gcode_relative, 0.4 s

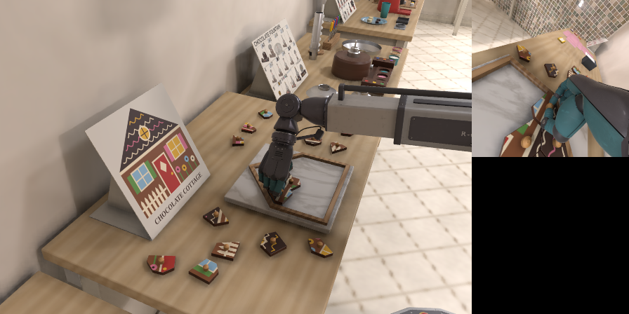R 555 330 34, -2 -1 -100, -43 90 0, 0, tips 18 35 104, 19 58 104, 6 33 78, -8 30 70, -17 31 63. Base. Camera 29 1027 721, 59 -59 -55, -69 -72 4

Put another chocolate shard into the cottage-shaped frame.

G91 G1 X0.5 Y-0.8 Z-5.2 A0.0 B0.0 C0.0 S0.4
